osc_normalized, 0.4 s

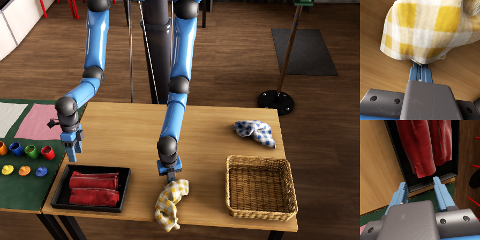R 725 -123 140, 29 4 -96, 95 12 30, 52. L 684 267 13, 1 1 -100, 44 -90 0, 3. Base. Camera 1403 510 1156, -67 -18 -72, -22 97 -3

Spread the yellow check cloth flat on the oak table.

[0.003, 0.000, 0.018, 0.000, 0.000, 0.000, -0.10, 0.000, 0.006, 0.016, -0.008, 0.006, 0.002, 1.00, 0.000, 0.000, 0.000]
